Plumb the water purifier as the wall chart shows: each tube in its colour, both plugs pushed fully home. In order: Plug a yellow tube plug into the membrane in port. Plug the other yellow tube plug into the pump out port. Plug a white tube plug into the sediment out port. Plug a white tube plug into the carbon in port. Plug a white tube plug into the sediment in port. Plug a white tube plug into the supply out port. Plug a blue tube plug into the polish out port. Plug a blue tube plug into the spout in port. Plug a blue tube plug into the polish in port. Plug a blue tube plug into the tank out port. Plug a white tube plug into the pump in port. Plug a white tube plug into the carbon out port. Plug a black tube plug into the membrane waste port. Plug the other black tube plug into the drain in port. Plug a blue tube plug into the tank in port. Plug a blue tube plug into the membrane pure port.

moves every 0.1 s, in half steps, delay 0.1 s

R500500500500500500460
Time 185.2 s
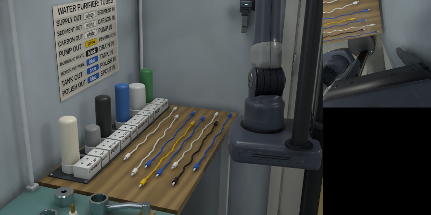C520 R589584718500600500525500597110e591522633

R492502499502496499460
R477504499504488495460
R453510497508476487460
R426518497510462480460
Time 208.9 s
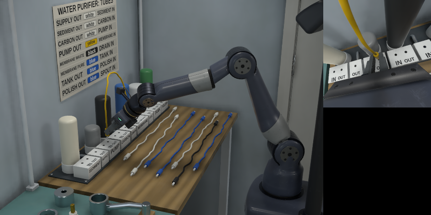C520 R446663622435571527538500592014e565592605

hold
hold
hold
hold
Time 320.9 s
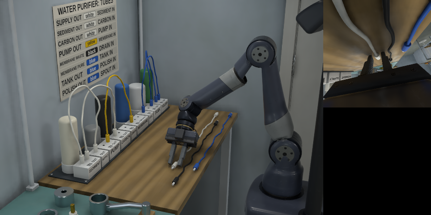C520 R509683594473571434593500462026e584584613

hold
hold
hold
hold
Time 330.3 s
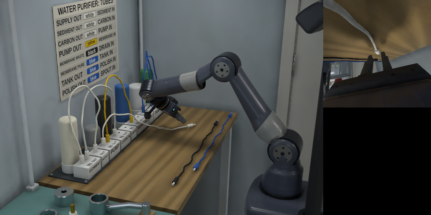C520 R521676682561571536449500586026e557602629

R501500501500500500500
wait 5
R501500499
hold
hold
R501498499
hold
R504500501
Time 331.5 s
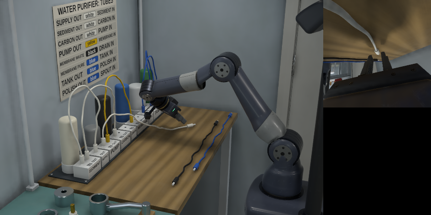C520 R521676683561571536449500586026e557602629

R521508510
R538518516500498500500
R539526517
R531530514
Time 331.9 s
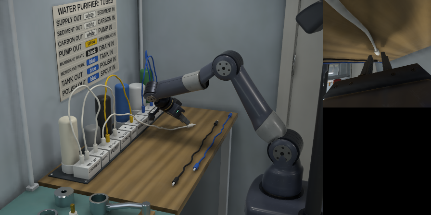C520 R526679685561571536449500586026e559601630

R517522509
R508510503
R503504500
hold
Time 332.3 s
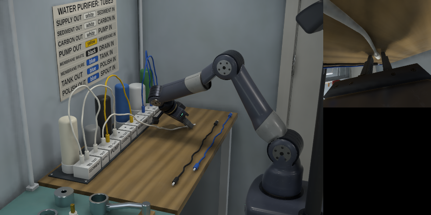C520 R529683687561571536449500586026e560600631

hold
R501498501500498500474
hold
R501498499500500500500
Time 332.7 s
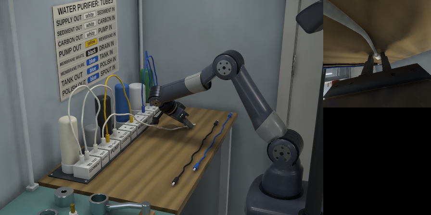C520 R529683687560571537448500585019e560600631

hold
hold
hold
R500486500
R496468496
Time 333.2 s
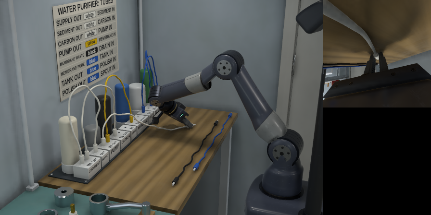C520 R529683687561571537448500585013e560600631

R482446481500502506500
R465432467500506511500
R445436450498514527500
R429450436497520542500
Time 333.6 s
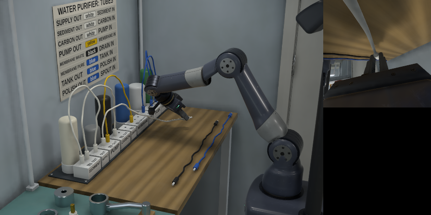C520 R523671681557575535451497587013e562598628

R422464428497524554500
R417474427497526559500
R415478424494528562500
R412482424494528562500
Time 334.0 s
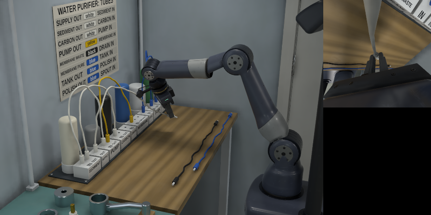C520 R505664666528593525472483595013e566593622

R410484425494528562500
R407486428495528564500
R403490435497526562500
R399494445495526564500
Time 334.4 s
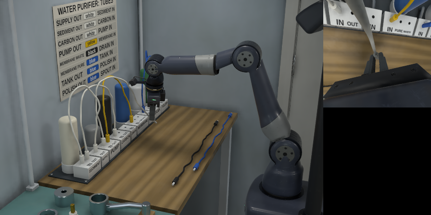C520 R488661651493598519497481598013e573589616

R399500462495528564500
R403506478495528564500
R421510493497524557500
R441510505497520548500
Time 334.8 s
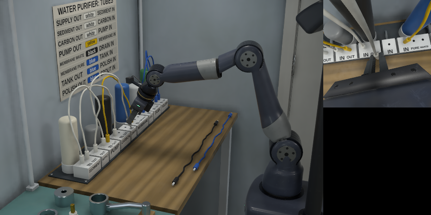C520 R463661642450584523528491596013e574588612

R463510508498514535500
R479508507498510521500
R490504504500504511500
R497502503
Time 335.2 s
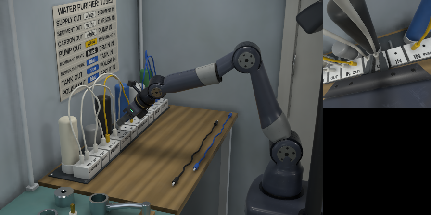C520 R456663643436572527538500593013e572589612

hold
R501498501
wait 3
R500504503499500501500
R500508503
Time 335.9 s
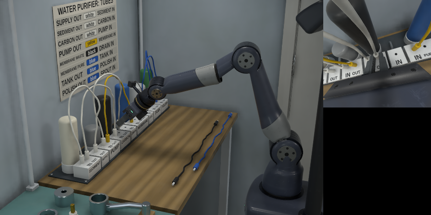C520 R455663643434571527538500593013e572589612

R500510503
R500508500
R500508500
R503508500
